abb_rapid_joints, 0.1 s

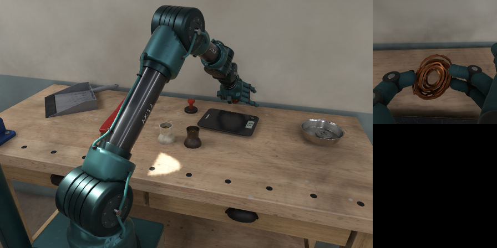R joints 19 41 89 -5 6 74, 787 -234 54, 69 -14 -71, -6 -99 14, 43, tips 0 -34 131, 35 80 144, 12 25 131, -12 28 131, -35 94 136. Camera -395 -315 562, 85 22 -48, 25 -97 0
MoveAbsJ [19.1,40.7,88.5,-5.1,6.3,73.8], vmax, fine, tool0;
g_MoveTo 42.6;
Set_thumb [0.0,-34.2,131.5];
Set_index [34.5,79.5,144.2];
Set_middle [11.5,25.4,131.2];
Set_ring [-11.5,28.0,131.2];
Set_little [-34.5,93.8,136.4];

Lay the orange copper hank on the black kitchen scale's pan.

MoveAbsJ [16.3,33.7,95.7,2.1,6.8,76.9], vmax, fine, tool0;
g_MoveTo 27.9;
Set_thumb [0.0,-18.1,126.5];
Set_index [34.5,78.1,145.3];
Set_middle [11.5,10.9,125.0];
Set_ring [-11.5,14.5,125.3];
Set_little [-34.5,86.8,140.4];
